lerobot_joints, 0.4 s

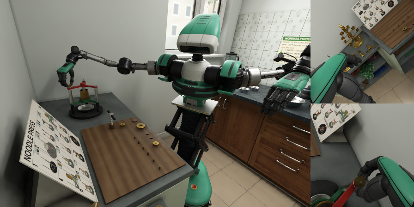R joints 82 65 -30 37 77 -86 -49, 518 -655 233, 1 1 -100, 97 24 1, 23, tips 15 28 124, 23 67 125, 6 65 125, -10 40 65, -21 39 58. L joints 79 123 -48 121 128 -72 -25, 323 411 321, 1 0 -100, -87 50 -1, 96, tips 15 12 123, 21 -106 124, 4 -106 125, -13 -107 122, -28 -104 102. Torso joints 231. Base. Camera 1003 339 539, -77 -51 -39, -57 82 5
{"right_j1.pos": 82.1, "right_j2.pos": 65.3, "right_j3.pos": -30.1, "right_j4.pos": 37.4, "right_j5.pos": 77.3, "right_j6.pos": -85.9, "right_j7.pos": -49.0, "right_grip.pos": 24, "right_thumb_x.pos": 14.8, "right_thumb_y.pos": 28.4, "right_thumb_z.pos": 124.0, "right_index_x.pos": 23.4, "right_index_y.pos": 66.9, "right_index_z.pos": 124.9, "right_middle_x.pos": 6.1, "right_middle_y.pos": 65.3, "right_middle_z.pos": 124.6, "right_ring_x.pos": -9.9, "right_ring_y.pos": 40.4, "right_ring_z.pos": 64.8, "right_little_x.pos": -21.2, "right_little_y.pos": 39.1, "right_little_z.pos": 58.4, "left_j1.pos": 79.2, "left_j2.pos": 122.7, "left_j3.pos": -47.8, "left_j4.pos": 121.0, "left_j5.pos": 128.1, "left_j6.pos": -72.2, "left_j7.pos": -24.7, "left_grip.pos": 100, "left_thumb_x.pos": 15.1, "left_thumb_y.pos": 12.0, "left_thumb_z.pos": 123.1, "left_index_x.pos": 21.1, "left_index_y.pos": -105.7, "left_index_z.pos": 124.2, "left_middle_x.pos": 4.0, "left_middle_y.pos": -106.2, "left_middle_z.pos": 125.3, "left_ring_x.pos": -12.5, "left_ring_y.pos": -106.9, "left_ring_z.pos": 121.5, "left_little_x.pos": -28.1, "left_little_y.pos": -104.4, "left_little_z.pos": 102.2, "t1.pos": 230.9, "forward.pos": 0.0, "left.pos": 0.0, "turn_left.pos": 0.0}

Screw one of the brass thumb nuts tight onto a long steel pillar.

{"right_j1.pos": 65.7, "right_j2.pos": 78.4, "right_j3.pos": -34.0, "right_j4.pos": 66.4, "right_j5.pos": 70.7, "right_j6.pos": -72.3, "right_j7.pos": 5.2, "right_grip.pos": 7, "right_thumb_x.pos": 16.3, "right_thumb_y.pos": 39.7, "right_thumb_z.pos": 120.9, "right_index_x.pos": 23.1, "right_index_y.pos": 61.1, "right_index_z.pos": 123.1, "right_middle_x.pos": 6.3, "right_middle_y.pos": 61.0, "right_middle_z.pos": 123.3, "right_ring_x.pos": -9.7, "right_ring_y.pos": 40.5, "right_ring_z.pos": 59.7, "right_little_x.pos": -20.8, "right_little_y.pos": 39.6, "right_little_z.pos": 54.7, "left_j1.pos": 79.2, "left_j2.pos": 122.6, "left_j3.pos": -47.7, "left_j4.pos": 120.8, "left_j5.pos": 128.1, "left_j6.pos": -72.2, "left_j7.pos": -24.8, "left_grip.pos": 100, "left_thumb_x.pos": 15.1, "left_thumb_y.pos": 12.0, "left_thumb_z.pos": 123.1, "left_index_x.pos": 21.1, "left_index_y.pos": -105.7, "left_index_z.pos": 124.2, "left_middle_x.pos": 3.9, "left_middle_y.pos": -106.2, "left_middle_z.pos": 125.3, "left_ring_x.pos": -12.6, "left_ring_y.pos": -106.9, "left_ring_z.pos": 121.5, "left_little_x.pos": -28.2, "left_little_y.pos": -104.4, "left_little_z.pos": 102.2, "t1.pos": 230.5, "forward.pos": 0.0, "left.pos": 0.0, "turn_left.pos": 0.0}
